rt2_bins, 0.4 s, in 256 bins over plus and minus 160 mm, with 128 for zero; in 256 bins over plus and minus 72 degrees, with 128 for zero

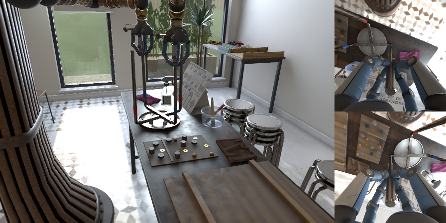R 677 3 399, 0 0 -100, 42 91 0, 14, tips 0 -18 177, 19 -1 176, 0 16 175, -15 0 175. L 562 312 400, 0 0 -100, -91 42 0, 15, tips 0 19 178, 18 2 176, -1 -15 175, -16 2 175. Base. Camera 301 -1199 685, 24 88 -40, 96 -26 1

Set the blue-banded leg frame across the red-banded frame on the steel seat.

0 128 128 121 128 128 128 254 129 127 129 128 128 128 128 128 128 128 128 128 127 128 121 128 128 128 255 128 128 127 128 128 127 128 128 128 128 128 128 128 128 128
